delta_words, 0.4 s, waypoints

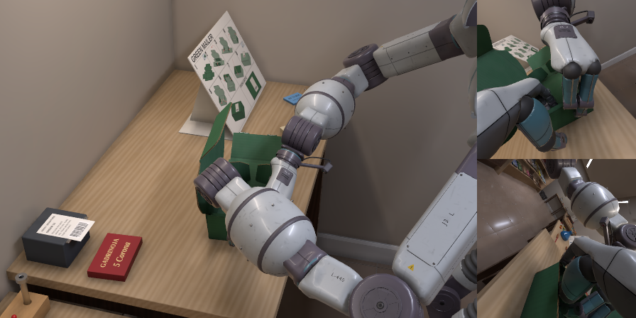R 56 979 1205, -48 87 -11, -18 -22 -96, 0, tips 18 46 150, 25 74 154, 9 56 78. L -1 992 1211, 0 100 1, -11 1 -99, 55, tips 21 -20 153, 30 -95 155, 6 -95 154. Base. Camera 1028, 0 54 84, 100 -1 0

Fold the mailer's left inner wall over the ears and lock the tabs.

R left 1 down 4 away 1 tipaway 1t506515495i503476490m500500500 L down 7 close 13t500495500i500508500m500508500 B500500500
